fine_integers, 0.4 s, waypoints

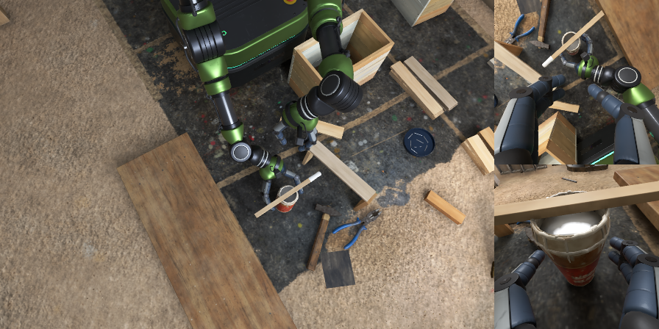R 707 -239 78, 86 -6 -50, -7 -100 0, 97, tips 0 -58 145, 12 56 147, -12 56 147. L 619 -187 336, 15 -14 -98, -68 -73 0, 33, tips 0 26 145, 12 -24 147, -12 -24 147. Camera 847 -480 1233, -26 16 -95, 53 85 0
70659,-23901,7801,26905,-873,15547,9714,0,-5785,14534,1152,5638,14684,-1151,5638,14684,61870,-18682,33565,28379,-11196,2992,3325,0,2590,14544,1151,-2445,14674,-1152,-2445,14674

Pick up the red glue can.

70662,-23900,7815,26908,-877,15540,8401,0,-4956,14533,1151,4990,14679,-1151,4990,14679,61870,-18682,33549,28378,-11196,2991,3383,0,2603,14565,1151,-2482,14682,-1151,-2482,14682
